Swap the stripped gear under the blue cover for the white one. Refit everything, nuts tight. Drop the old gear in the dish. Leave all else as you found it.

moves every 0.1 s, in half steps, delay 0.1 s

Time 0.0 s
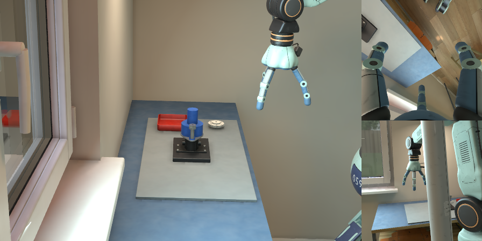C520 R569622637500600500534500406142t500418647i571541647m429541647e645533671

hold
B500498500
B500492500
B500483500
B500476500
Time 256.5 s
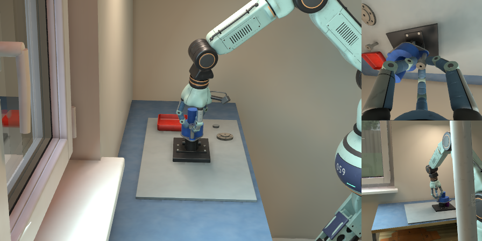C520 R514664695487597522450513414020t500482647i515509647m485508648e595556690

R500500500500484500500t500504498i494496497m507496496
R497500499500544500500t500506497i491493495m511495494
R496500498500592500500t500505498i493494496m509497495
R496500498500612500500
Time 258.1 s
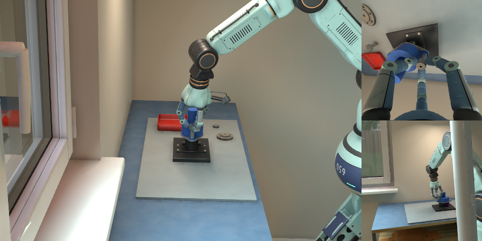C520 R514664695487597522450512415020t500481647i515510647m486508647e595556690

R501500502500482500500t500501499i498498499m503499498
R497500499500544500500t500504498i494495497m507496497
R496500498500592500500t500507496i490492494m512493494
R494500499500614500500i489493494
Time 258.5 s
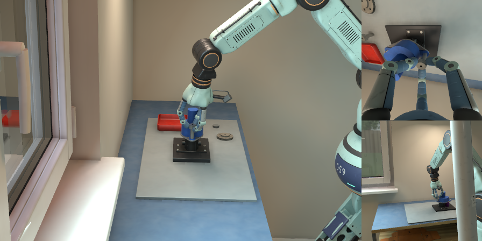C520 R514664695492597524431512429017t500482646i515508646m487508646e593559689

R496500501500616500500t500508497i489495495
R497500502500616500500m509493495
R498500501500608500500
R497500499500568500500
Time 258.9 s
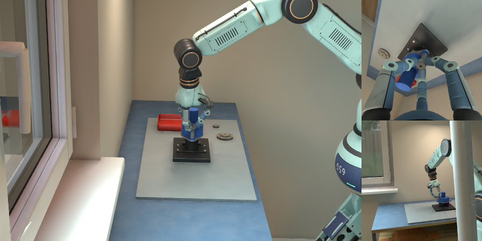C520 R514664696513597522401513505016t500483646i514508646m488508646e584568690

R500500500500524500500
hold
Rt500505498i494497497m506494497
R501500497500500500500t500506497i492496496m507493496
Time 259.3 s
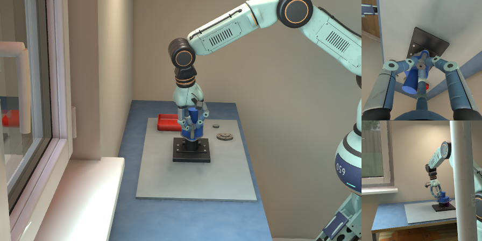C520 R514664696516597520402513515016t500483646i514508646m487508646e583569690

Rt500507497i491496496m508492495
R500500500t500504498i495497498m505495497
Rt500501499i499499499m502498499
R502500499500490500500t500499500i501500500m499501500
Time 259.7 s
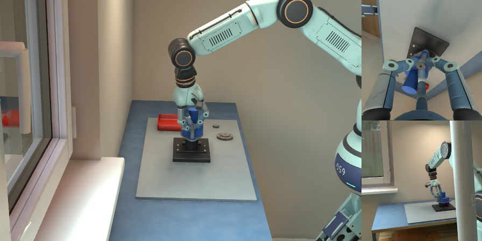C520 R514664696516597520402513515018t500482646i514509646m486508647e583569690

R502500499500450500500t500497500i503501500m498502500
R503500498500410500500t500495500i504502500m496503500
R505500497500390500500
R506500498500384500500t500505500i497498500m503497500
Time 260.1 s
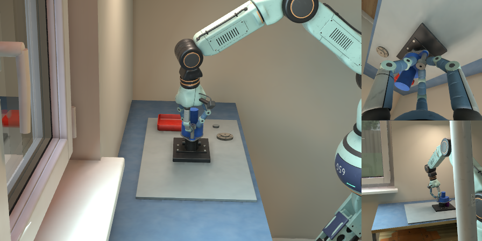C520 R514664695505597525405513471025t500478646i517510646m484510647e586565689

R506500501500382500500t500504501i497498501m505497500
R504498502500394500500t500505500
R501498502500434500500t500501500i498499500m502499499
R500500500500484500500t500504498i496497497m506497497
